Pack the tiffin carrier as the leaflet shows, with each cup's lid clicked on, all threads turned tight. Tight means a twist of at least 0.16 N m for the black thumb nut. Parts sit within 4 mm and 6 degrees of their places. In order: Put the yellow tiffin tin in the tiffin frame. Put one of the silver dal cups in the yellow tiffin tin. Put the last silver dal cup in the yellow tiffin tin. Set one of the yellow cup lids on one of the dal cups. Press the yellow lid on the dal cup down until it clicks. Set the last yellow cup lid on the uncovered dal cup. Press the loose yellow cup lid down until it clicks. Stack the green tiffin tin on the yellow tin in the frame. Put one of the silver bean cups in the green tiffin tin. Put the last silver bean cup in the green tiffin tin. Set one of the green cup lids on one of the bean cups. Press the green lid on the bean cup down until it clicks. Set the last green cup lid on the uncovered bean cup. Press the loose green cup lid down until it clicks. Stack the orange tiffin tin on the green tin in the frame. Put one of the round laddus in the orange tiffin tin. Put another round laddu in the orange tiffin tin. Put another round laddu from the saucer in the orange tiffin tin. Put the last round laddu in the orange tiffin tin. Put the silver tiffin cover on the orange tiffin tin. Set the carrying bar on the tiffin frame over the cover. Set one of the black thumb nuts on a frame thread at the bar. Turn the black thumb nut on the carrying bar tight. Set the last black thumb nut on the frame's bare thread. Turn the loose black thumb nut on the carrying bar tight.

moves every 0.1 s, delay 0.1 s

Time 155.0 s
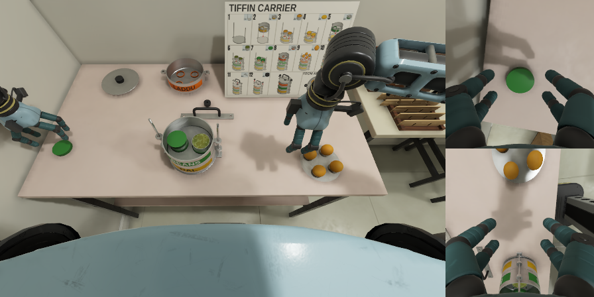C563 R545600309499600500492500400065t519459631i519541631m481541631r481459631e613538274 L358626325500600499596500528071t518544632i519457631m481457631r481544631e371547253 E500563

hold
hold
R501500499
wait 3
L502499499
hold
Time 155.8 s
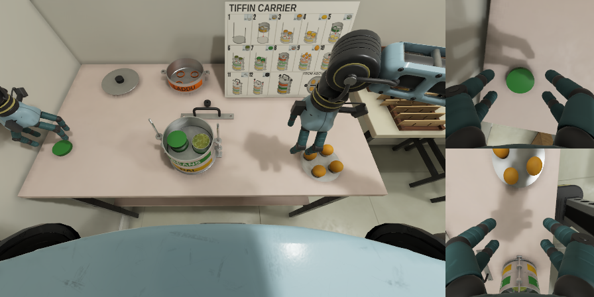C563 R546600309500600500491500400065t519459631i519541631m481541631r481459631e613538273 L358626325500600499596500528071t518544632i519457631m481457631r481544631e371547253 E500563

hold
hold
L501507499
L501515499
